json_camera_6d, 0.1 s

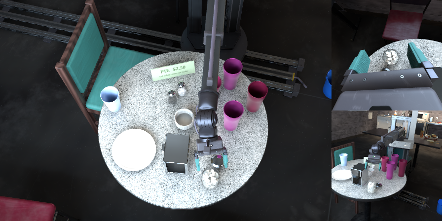R 177 209 1541, 13 97 22, -99 13 2, 94. Base. Camera 1708, -7 -42 -91
{"arm": {"position": [0.177, 0.209, 1.541], "rotation": [0.009, 0.223, -0.975, -0.991, 0.129, 0.020], "gripper": 0.094}, "base": [0.000, 0.000, 0.000]}

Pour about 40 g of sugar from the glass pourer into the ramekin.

{"arm": {"position": [0.178, 0.219, 1.564], "rotation": [0.007, 0.205, -0.979, -0.991, 0.130, 0.020], "gripper": 0.094}, "base": [0.000, 0.000, 0.000]}
